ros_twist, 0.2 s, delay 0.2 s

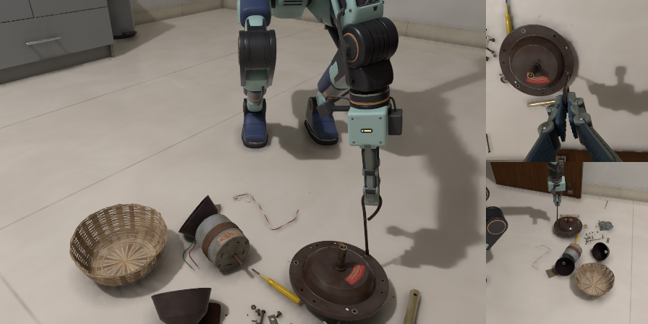R 587 30 211, 9 17 -98, -89 45 0, 5. Camera 1139 -259 636, -85 7 -53, 8 100 0

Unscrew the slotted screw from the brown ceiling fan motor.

twist: {linear: {x: -0.032, y: -0.076, z: -0.029}, angular: {x: 0.49, y: -0.21, z: 0.08}}
gripper: {position: 0.000}
